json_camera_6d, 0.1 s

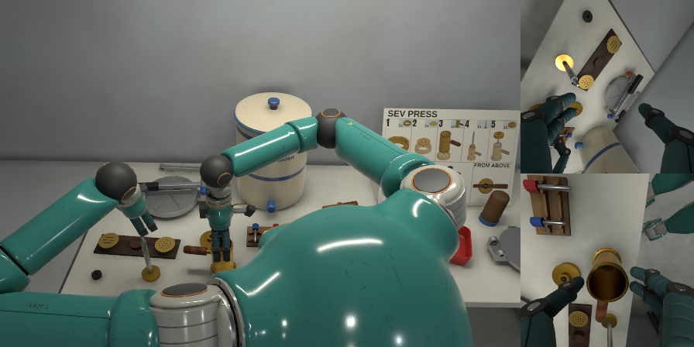R -96 178 1032, -1 78 63, 8 62 -78, 64, tips 0 -41 145, 12 40 146, -12 39 146. L -288 82 967, -12 29 95, -50 -84 20, 88, tips 0 53 146, 12 -52 147, -12 -52 147. Base. Camera 906, 1 -77 -64
{"right": {"position": [-0.096, 0.178, 1.032], "rotation": [0.996, -0.045, 0.072, 0.084, 0.624, -0.777], "gripper": 0.064, "thumb": [0.000, -0.041, 0.145], "index": [0.012, 0.040, 0.146], "middle": [-0.012, 0.039, 0.146]}, "left": {"position": [-0.288, 0.082, 0.967], "rotation": [-0.857, 0.453, -0.245, -0.501, -0.843, 0.195], "gripper": 0.088, "thumb": [0.000, 0.053, 0.146], "index": [0.012, -0.052, 0.147], "middle": [-0.012, -0.052, 0.147]}, "base": [0.000, 0.000, 0.000]}

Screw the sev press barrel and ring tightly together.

{"right": {"position": [-0.096, 0.179, 1.033], "rotation": [0.984, -0.105, 0.145, 0.179, 0.617, -0.766], "gripper": 0.064, "thumb": [0.000, -0.041, 0.145], "index": [0.012, 0.040, 0.146], "middle": [-0.012, 0.039, 0.146]}, "left": {"position": [-0.288, 0.083, 0.968], "rotation": [-0.857, 0.453, -0.244, -0.501, -0.843, 0.196], "gripper": 0.088, "thumb": [0.000, 0.053, 0.146], "index": [0.012, -0.052, 0.147], "middle": [-0.012, -0.052, 0.147]}, "base": [0.000, 0.000, 0.000]}
